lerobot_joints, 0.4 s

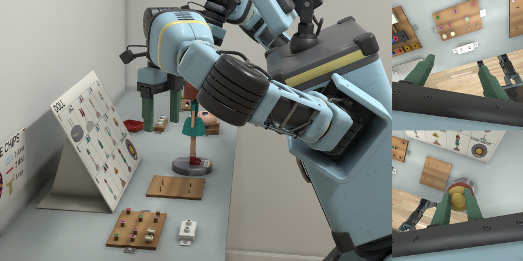R joints 147 61 -81 128 -69 91 -140, 391 -218 310, 32 20 -93, 52 -85 0, 25. L joints 147 51 -94 113 -64 100 -146, 419 232 273, -1 -1 -100, -50 -87 1, 80. Torso joints 411. Base. Camera 238 1543 657, 8 -95 -29, -100 -9 4
{"right_j1.pos": 147.2, "right_j2.pos": 60.9, "right_j3.pos": -81.2, "right_j4.pos": 127.9, "right_j5.pos": -69.3, "right_j6.pos": 90.7, "right_j7.pos": -139.8, "right_grip.pos": 22, "left_j1.pos": 147.0, "left_j2.pos": 50.9, "left_j3.pos": -93.8, "left_j4.pos": 113.0, "left_j5.pos": -63.5, "left_j6.pos": 100.4, "left_j7.pos": -146.0, "left_grip.pos": 73, "t1.pos": 410.9, "forward.pos": 0.0, "left.pos": 0.0, "turn_left.pos": 0.0}

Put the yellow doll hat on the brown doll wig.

{"right_j1.pos": 146.1, "right_j2.pos": 61.5, "right_j3.pos": -81.5, "right_j4.pos": 129.2, "right_j5.pos": -70.4, "right_j6.pos": 89.7, "right_j7.pos": -139.5, "right_grip.pos": 0, "left_j1.pos": 147.0, "left_j2.pos": 51.0, "left_j3.pos": -93.8, "left_j4.pos": 112.9, "left_j5.pos": -63.5, "left_j6.pos": 100.3, "left_j7.pos": -146.0, "left_grip.pos": 73, "t1.pos": 410.9, "forward.pos": -0.2, "left.pos": -0.2, "turn_left.pos": 0.0}
